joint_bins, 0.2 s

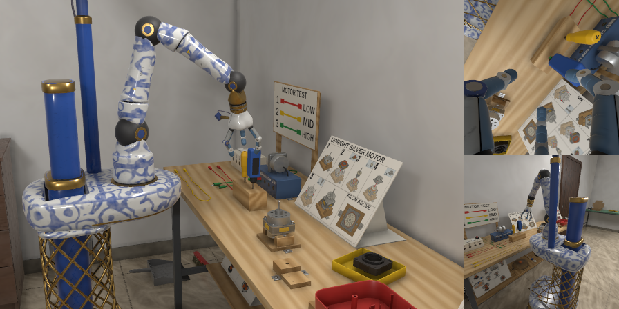R joints -25 8 -45 122 27 48 -44, 446 -56 247, 21 18 -96, 97 11 23, 83, tips 0 -50 146, 42 25 147, -43 25 147. Torso joints 544. Base. Camera -202 -1609 656, 35 90 -25, 93 -36 0

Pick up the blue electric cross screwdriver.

107 151 122 99 114 150 176 131 128 130 128 129 128 128 127 129 128 128 128 128 128
